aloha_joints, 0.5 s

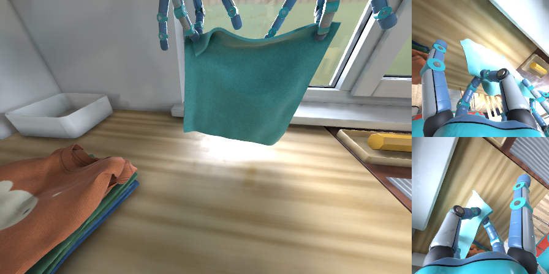R joints 99 51 -79 96 102 -98 -92, 465 -189 268, -2 -17 -98, -92 38 -4, 0, tips 0 -7 120, 80 0 120, 0 4 119, -83 0 119. L joints 104 35 -83 78 -66 76 40, 495 19 266, -3 -23 -97, 93 -37 6, 1, tips 0 9 121, 75 0 122, 0 -6 119, -75 0 122. Torso joints 400. Base. Head 0 35. Camera 166 0 268, 82 0 -58, 0 -100 0
[1.814, 0.603, -1.449, 1.368, -1.145, 1.321, 0.706, 0.01, 0.000, 0.009, 0.121, 0.075, 0.000, 0.122, 0.000, -0.006, 0.119, -0.075, 0.000, 0.122, 1.731, 0.887, -1.378, 1.680, 1.778, -1.710, -1.606, 0.00, 0.000, -0.007, 0.120, 0.080, 0.000, 0.120, 0.000, 0.004, 0.119, -0.083, 0.000, 0.119, 0.400, 0.000, 0.000, 0.000, 0.002, 0.612]

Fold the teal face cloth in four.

[1.814, 0.603, -1.450, 1.368, -1.146, 1.321, 0.705, 0.00, 0.000, -0.004, 0.113, 0.076, 0.000, 0.122, 0.000, 0.010, 0.109, -0.076, 0.000, 0.122, 1.731, 0.883, -1.380, 1.674, 1.779, -1.715, -1.609, 0.00, 0.000, 0.005, 0.112, 0.085, 0.000, 0.118, 0.000, -0.014, 0.106, -0.084, 0.000, 0.118, 0.400, 0.000, 0.000, 0.000, 0.002, 0.614]
